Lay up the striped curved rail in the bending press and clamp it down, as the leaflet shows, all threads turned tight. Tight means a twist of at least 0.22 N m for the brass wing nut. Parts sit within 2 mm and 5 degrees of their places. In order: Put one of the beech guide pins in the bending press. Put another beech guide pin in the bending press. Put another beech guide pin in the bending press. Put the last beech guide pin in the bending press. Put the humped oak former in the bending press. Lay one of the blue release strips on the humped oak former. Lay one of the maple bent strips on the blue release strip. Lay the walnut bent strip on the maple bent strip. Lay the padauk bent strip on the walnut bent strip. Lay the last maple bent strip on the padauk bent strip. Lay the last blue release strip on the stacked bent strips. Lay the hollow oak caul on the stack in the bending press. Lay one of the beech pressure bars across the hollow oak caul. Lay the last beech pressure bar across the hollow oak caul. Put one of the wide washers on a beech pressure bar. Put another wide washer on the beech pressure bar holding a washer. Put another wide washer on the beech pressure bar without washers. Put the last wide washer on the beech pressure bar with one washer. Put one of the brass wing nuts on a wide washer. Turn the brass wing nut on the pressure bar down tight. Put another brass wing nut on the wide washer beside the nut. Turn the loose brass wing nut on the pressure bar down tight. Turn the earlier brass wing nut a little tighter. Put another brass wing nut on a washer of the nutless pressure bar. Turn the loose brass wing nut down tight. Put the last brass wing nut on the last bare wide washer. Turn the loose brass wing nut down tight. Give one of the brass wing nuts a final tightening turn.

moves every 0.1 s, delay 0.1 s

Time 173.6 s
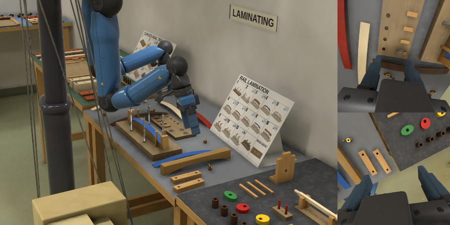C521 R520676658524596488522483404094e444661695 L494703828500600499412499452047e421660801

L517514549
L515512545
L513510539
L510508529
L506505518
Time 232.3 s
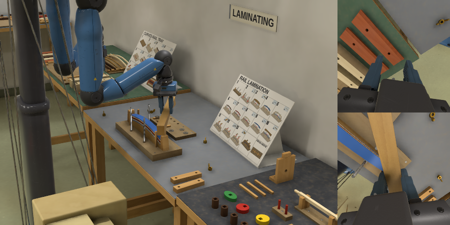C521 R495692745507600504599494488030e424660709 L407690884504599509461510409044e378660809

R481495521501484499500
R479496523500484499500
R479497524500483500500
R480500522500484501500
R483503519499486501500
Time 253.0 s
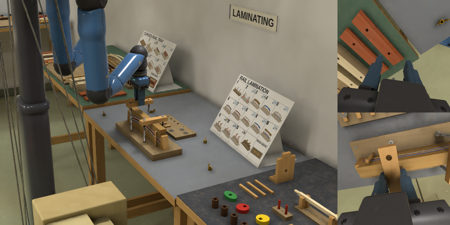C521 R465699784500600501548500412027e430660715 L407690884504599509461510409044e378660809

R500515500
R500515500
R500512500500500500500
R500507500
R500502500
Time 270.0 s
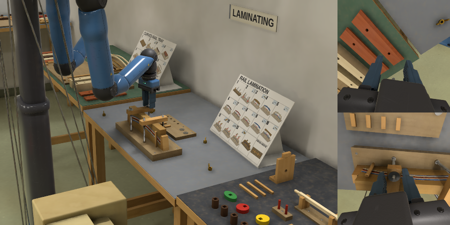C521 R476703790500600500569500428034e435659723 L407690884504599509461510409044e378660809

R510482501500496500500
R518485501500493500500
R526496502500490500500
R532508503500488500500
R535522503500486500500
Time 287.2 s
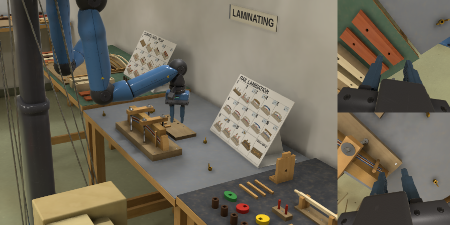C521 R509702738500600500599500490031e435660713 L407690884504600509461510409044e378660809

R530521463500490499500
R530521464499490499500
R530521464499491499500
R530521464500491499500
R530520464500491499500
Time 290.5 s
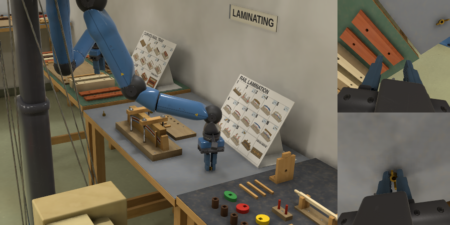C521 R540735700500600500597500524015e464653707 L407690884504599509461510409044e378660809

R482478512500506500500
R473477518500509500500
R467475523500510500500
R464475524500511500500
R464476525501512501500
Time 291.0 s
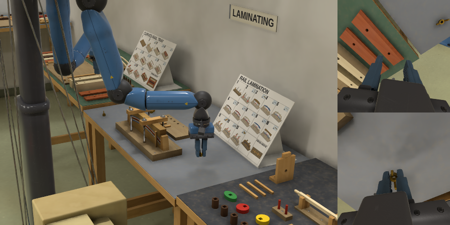C521 R529722708501600500599499511015e449658710 L407690884504599509461510409044e378660809

R464476525501512501500
R464476525500512501500
R464476525500512501500
R464476526501512501500
R462477526501513501500
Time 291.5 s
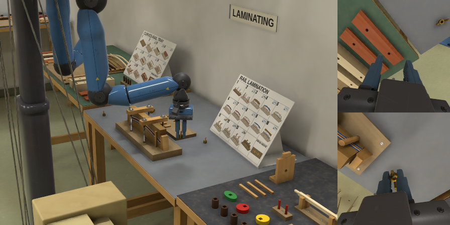C521 R509708722501600499599499489015e430661711 L407690884504599509461510409044e378660809

R461480527500513501500
R461484527500513500500
R460487527501513500500
R461488527501513501500
R463489526501512501500
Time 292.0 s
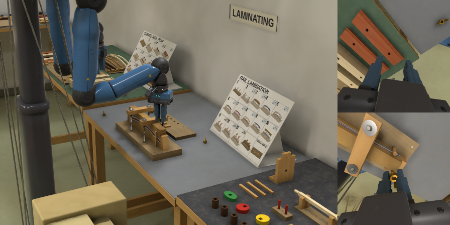C521 R486697738501600499593499462015e415659704 L407690884504599509461510409044e378660809

R470495522501510501500
R477501516501508501500
R485506510500505501500
R492509506500503500500
R497507503
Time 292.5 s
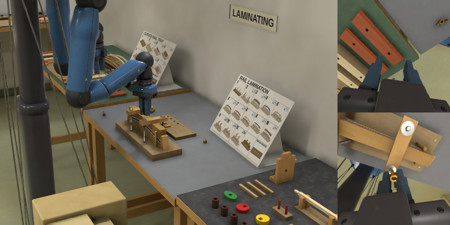C521 R473696747500600500586500449015e413659699 L407690884504599509461510409044e378660809

hold
hold
hold
R500503500
R500506500
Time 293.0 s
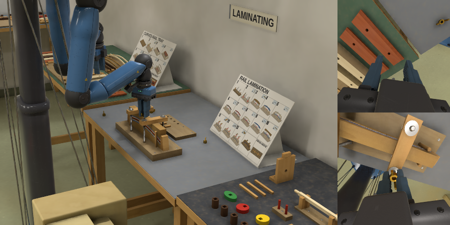C521 R472699748500600500586500448015e412658698 L407690884504599509461510409044e378660809

R500507500
R500506500
hold
R500501500500503500500
R500501500500519500500
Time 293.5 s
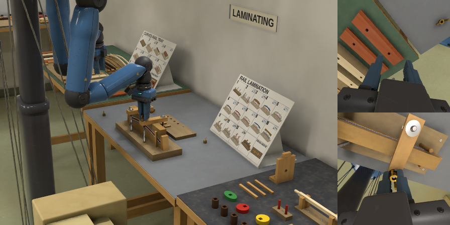C521 R472701748500600500585500448015e412658698 L407690884504599509461510409044e378660809

R500501500500537500500
R500501500500544500500
R500502500501545500500
R500502500501546500500
R500502500500543500500
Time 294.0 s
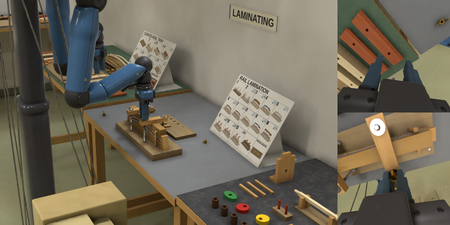C521 R472701748500600500530500405015e412658698 L407690884504599509461510409044e378660809

R500501500500526500500
R500501500500509500500
hold
hold
R500502500500500500521
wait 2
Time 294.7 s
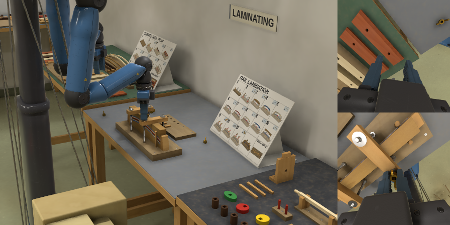C521 R472701748500600500498500400015e412658698 L407690884504599509461510409044e378660809

hold
hold
hold
R500498500
R500493500
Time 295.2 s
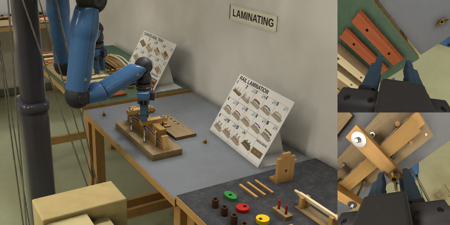C521 R472702748500600500498500400036e412658698 L407690884504600509461510409044e378660809

R502490499
R512493494500499500500
R521497488500497500500
R516500483500496500500
R505500480500497500500
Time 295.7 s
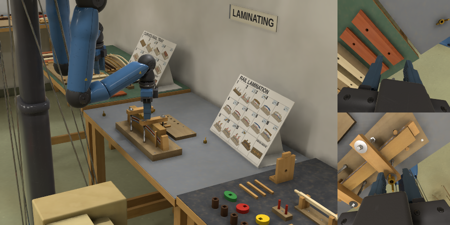C521 R478698744500600500501500400036e413659702 L407690884504599509461510409044e378660809

R490500482499497500500
R478500487499496500500
R472501495500496500500
R470501502500496501500
R481500513500496500500
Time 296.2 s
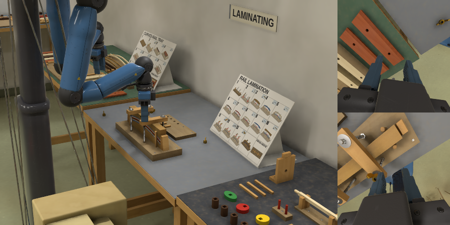C521 R471699739500600500507500400036e405656697 L407690884504600509461510409044e378660809

R495500520500496500500
R510500519500497501500
R523500515500497501500
R529500508500496500500
R530500499501496499500
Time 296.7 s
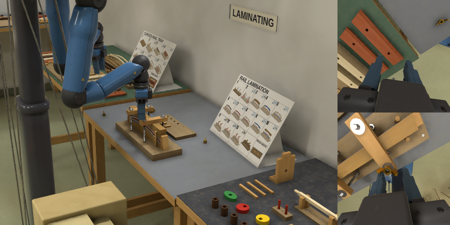C521 R471699746500600500514500401036e411658697 L407690884504599509461510409044e378660809

R520500488501497500500
R507500481500497500500
R492500480499497499500
R480500484499497499500
R474500491500496500500
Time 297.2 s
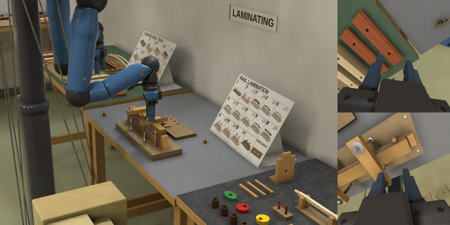C521 R478699741500600500520500402036e411658701 L407690884504600509461510409044e378660809

R471500498500496501500
R479500509500496500500
R491500518500496500500
R507500520500496501500
R520500518500496501500
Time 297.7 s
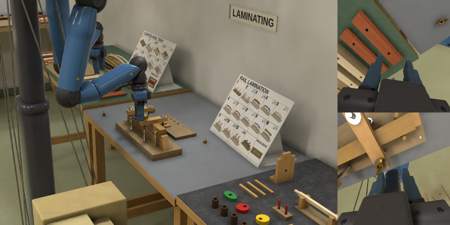C521 R468699743501600500528500404036e408657695 L407690884504599509461510409044e378660809

R527500513500497500500
R530500505500497500500
R523500492500497500500
R511500482500497499500
R495500479500497499500
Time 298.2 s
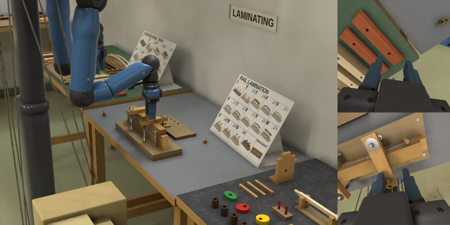C521 R480699745499600500534500406036e414659703 L407690884504600509461510409044e378660809

R482499481500497500500
R475500487500496500500
R472500494500496500500
R478500506500496500500
R489500517500496500500
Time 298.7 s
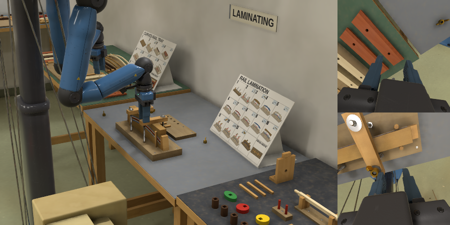C521 R471699738500600500539500408036e405656697 L407690884504599509461510409044e378660809

R503500521500496501500
R517500521500497501500
R525500516500497500500
R528500509500496500500
R523500496501496500500
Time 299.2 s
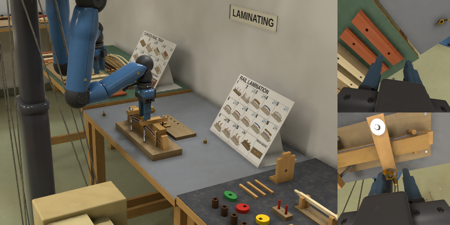C521 R475699747500600499546500411036e413659700 L407690884504599509461510409044e378660809

R514500485501497500500
R499500479500497499500
R486500478500497499500
R477500483500497500500
R473500490499496500500
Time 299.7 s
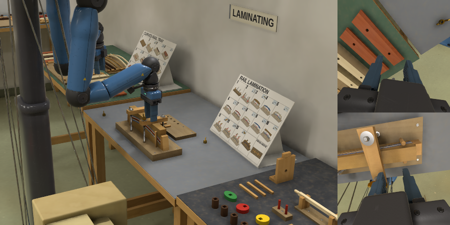C521 R478699740500600501552501415036e408658700 L407690884504600509461510409044e378660809

R477500503499496500500
R486500514500496500500
R500500521500496501500
R511500523500497501500
R511500515
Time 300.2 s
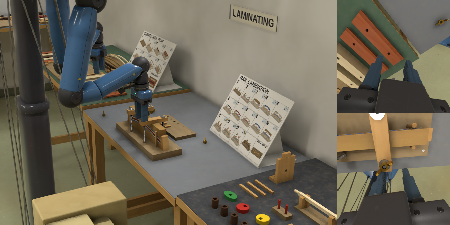C521 R470700743500600500557500418036e408657696 L407690884504599509461510409044e378660809

hold
R501499501
hold
hold
hold
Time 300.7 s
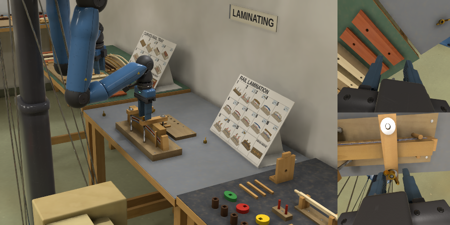C521 R473700747500600500559500419036e412658699 L407690884504599509461510409044e378660809

hold
R500501500
hold
hold
R500499499
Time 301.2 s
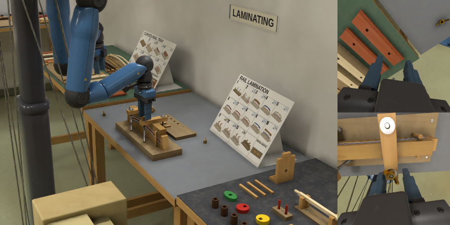C521 R473700747500600500558500419036e412658698 L407690884504600509461510409044e378660809

hold
R500496500500499500496
R501488501
R502485501501500499500
R503487501502499497500
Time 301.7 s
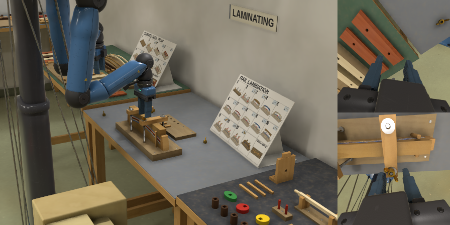C521 R473696747500600500559500419036e413658699 L407690884504599509461510409044e378660809

R504490501502498497500
R506493502502498497500
R510495503502498498500
R514497504501496498500
R522499506500493499500
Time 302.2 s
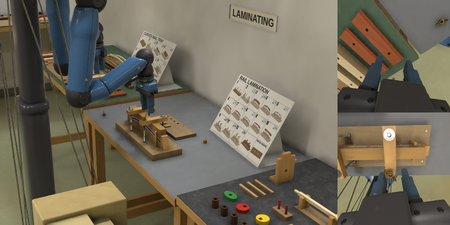C521 R477692748505600504562500422032e413659700 L407690884504599509461510409044e378660809

R531502509499489499500
R534504509499488499500
R531504508499490500500
R526503507498492500500
R523503506498492500500
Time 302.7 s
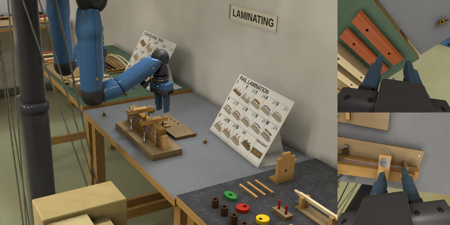C521 R495694753505600503577498436032e428661711 L407690884504600509461510409044e378660809

R521504506499492501500
R519506505498493503500
R523511506498492503500
R531519508499490502500
R536526510499488501500
